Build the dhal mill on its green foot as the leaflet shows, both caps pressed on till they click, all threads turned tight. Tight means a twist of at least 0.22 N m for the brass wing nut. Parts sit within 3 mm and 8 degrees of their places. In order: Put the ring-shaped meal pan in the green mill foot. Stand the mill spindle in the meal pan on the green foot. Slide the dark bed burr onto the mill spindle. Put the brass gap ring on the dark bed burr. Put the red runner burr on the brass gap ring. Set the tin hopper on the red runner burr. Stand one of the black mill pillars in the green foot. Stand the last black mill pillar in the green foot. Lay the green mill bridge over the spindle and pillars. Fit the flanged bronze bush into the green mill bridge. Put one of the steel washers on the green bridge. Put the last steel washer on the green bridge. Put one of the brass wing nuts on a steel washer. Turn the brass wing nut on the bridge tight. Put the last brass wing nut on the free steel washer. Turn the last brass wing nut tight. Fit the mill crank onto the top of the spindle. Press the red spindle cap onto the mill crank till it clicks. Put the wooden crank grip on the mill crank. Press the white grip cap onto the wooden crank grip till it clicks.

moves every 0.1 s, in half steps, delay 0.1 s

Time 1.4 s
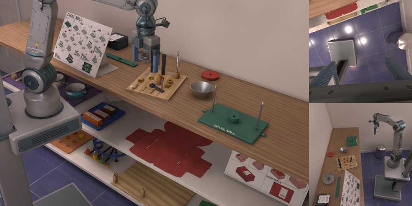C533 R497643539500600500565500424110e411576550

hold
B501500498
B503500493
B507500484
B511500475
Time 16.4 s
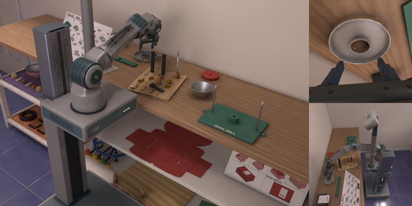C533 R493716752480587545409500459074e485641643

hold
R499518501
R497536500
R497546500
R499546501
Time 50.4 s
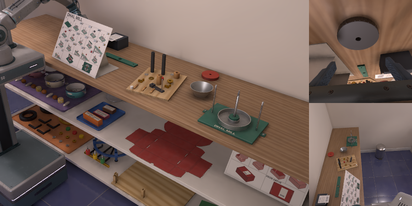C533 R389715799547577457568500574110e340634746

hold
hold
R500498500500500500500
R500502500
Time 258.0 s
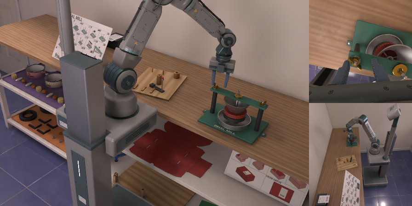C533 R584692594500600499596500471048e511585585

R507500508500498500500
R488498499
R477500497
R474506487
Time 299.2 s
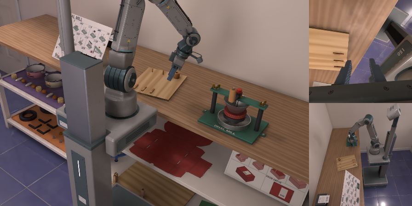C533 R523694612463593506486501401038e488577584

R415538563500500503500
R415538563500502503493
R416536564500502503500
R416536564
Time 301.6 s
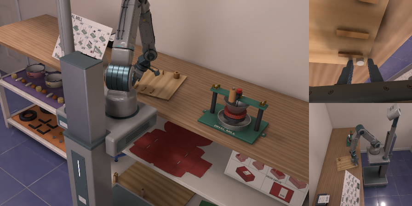C533 R476728646458591507484500401031e482593617

hold
hold
hold
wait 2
R505480497500502500500
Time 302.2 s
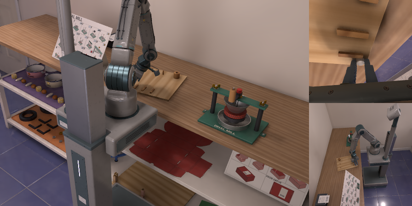C533 R476728646458591507484500401017e482593617

R515460491500506500500
R539450473500508500500
R560448456500510500500
R576452445500510500500
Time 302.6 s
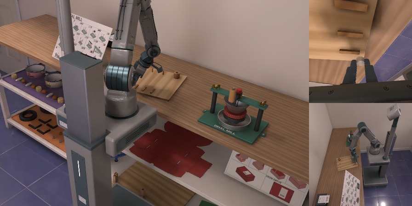C533 R482720642459591509479500402017e482588610

R583458440500508500500
R584462439499508502500
R584464439497508500500
R585464437498508499500
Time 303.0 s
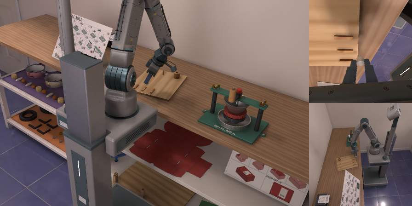C533 R499711630459590512473500404017e487582598

R584462439500510500500e513490467
R584462439500510500500
R585464440498510499500
R587464438498510499500
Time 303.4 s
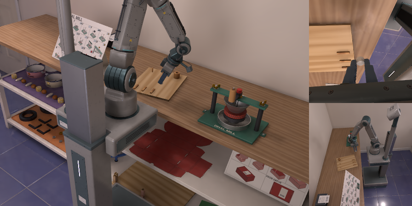C533 R517703616460590515466501406017e490580590

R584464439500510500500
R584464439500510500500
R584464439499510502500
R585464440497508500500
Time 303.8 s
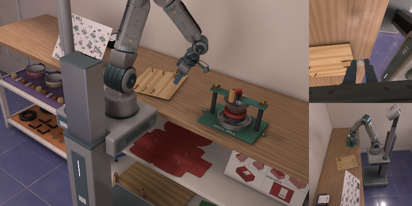C533 R536695603462590518459501409017e495580586

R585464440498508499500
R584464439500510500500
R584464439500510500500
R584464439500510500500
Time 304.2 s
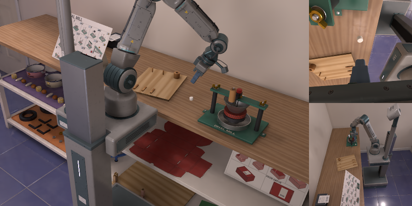C533 R554687590463590520453500412000e504582586

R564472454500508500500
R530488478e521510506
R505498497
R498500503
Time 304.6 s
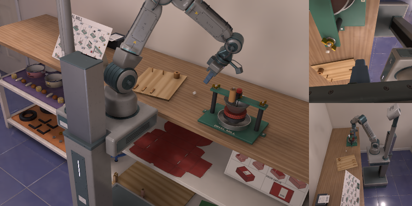C533 R565682582463590522449500414000e512586586

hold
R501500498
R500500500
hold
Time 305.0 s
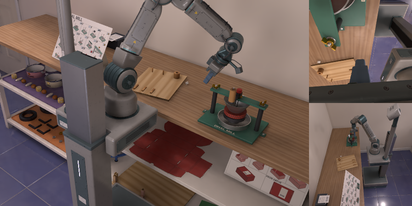C533 R565682582464591522449500414000e512586586

hold
hold
R498508519
R497516539
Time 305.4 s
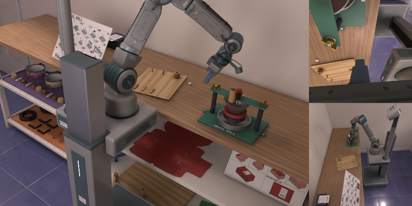C533 R565682583464591522449500414000e512586586

R495526562
R495532578
R493538589
R494540595
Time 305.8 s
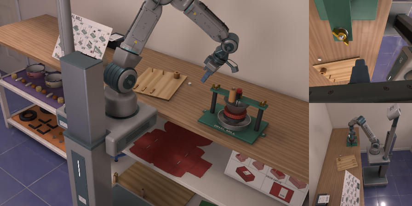C533 R564688597463590522449500414000e512587591

R493540596
R493540596
R494540595501498498500
R494540595
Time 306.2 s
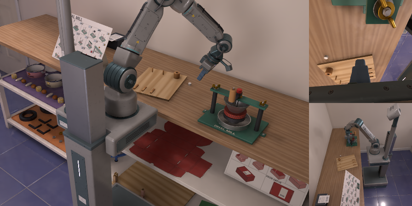C533 R562697617463590521449500414000e513592600

R491540595
R491540595500500500532e502536552
R494540595
R494542595
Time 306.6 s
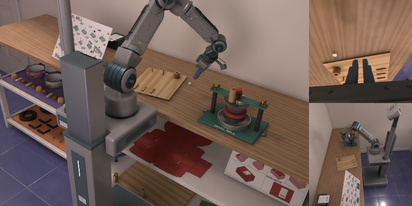C533 R560705638463590521450500413025e513599610

R494542595
R494542592
R492546585
R494546572
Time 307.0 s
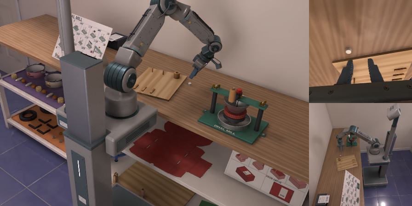C533 R559715658463590521450499413032e515608620

R497540549
R499532524501498498500
R498516509
hold
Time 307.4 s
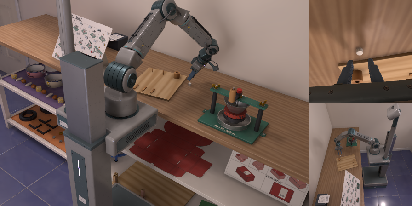C533 R558723667463591521451500413032e516616626

R500500500
hold
hold
hold
R500516500
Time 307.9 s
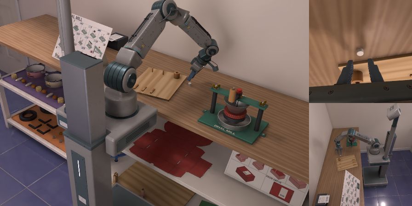C533 R558723667463591521451500413032e516616627

R497534500500502500500
R497542500
R497536500
R500520500
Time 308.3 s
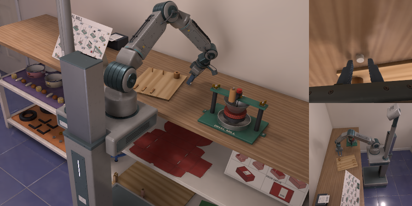C533 R558730667463591521450500414032e518619628

R500506500e497508508
hold
hold
hold
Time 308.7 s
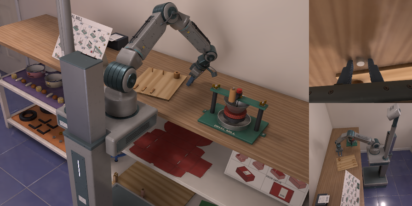C533 R558731667463591521450500413032e518621629

R501500498500500500497
hold
R500500500500500500497
hold
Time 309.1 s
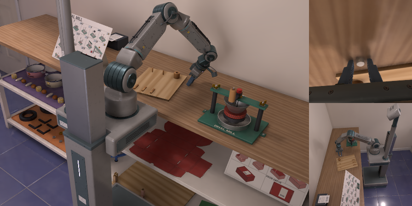C533 R558731667463591521450500413026e518621629

R500498500500500500497
hold
R500500500500500500497
hold
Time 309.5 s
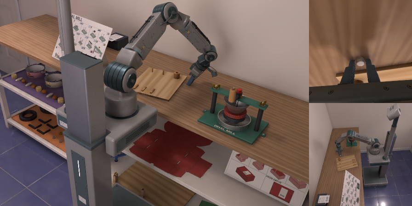C533 R558731667463591521450500413020e518621629

R500500500500500500497
hold
R500500500500500500497
hold
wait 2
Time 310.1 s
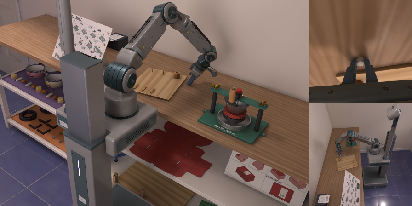C533 R558731667463591521450500413017e518621629

R498478499
R501452496
R505426484500502500500
R509412472
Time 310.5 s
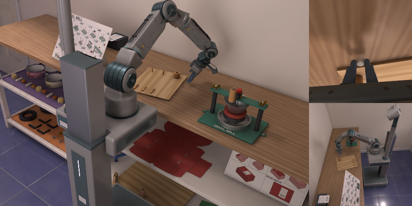C533 R558725667464591521450500414017e516618628

R515412448500502500500
R520420429500504500500
R525436413
R529448405499502502500
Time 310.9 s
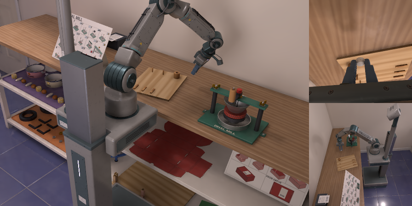C533 R561707655464591523448501415017e513606619

R530458401499502502500
R529460398499504502500e508474461
R529462398
R530462401500502500500
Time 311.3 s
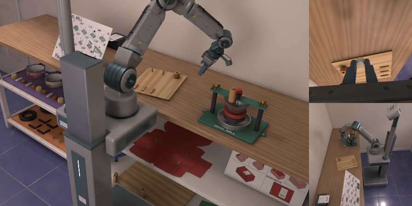C533 R568697633464591523446500416017e515599609

R531462399500502500500
R529462398500502500500
R529462398499502502500
R529462398499502502500
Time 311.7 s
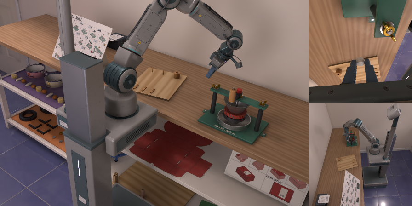C533 R574689611465591524444501417017e518594600

R531462400500504500500
R529462398
R529462398500502500500
R530462401497502500500e525506469
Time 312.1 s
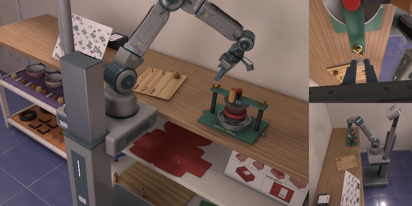C533 R581681589465590525443501418017e522593591

R529464405497502500500e525510471
R524468415500502500500e526510470
R519476434
R513484454500502500500
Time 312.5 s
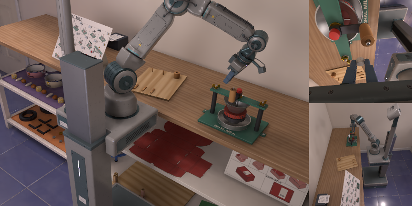C533 R587674570466591525441500419017e527594583

R506492479
hold
hold
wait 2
R508504493
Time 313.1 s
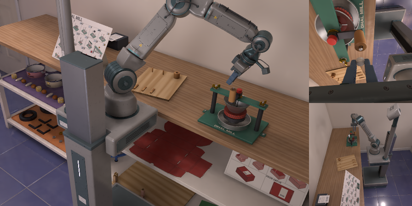C533 R588672566466591525441500419017e529595581

R514506486
R516508482
R514506486
R509504492
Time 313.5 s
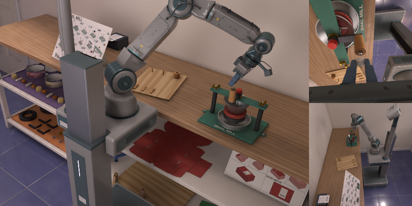C533 R590673563466591525441500419017e532597580

R507504495
R502508497
R500512500
hold
